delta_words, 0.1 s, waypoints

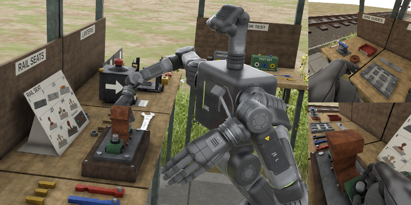R -89 676 1716, 27 88 -40, -84 1 -54, 22, tips 17 21 107, 17 71 108, 6 45 63, -10 42 56, -22 42 51. L 91 474 957, -51 77 39, 60 0 80, 96, tips 15 12 123, 21 -106 124, 4 -106 125, -13 -107 122, -28 -104 102. Base. Camera 794, 2 31 95, 100 -6 0

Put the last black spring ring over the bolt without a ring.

R down 6 tipleft 1 close 15t500507498i501492498m500500500r500499501l500500500 L right 0 B500500500
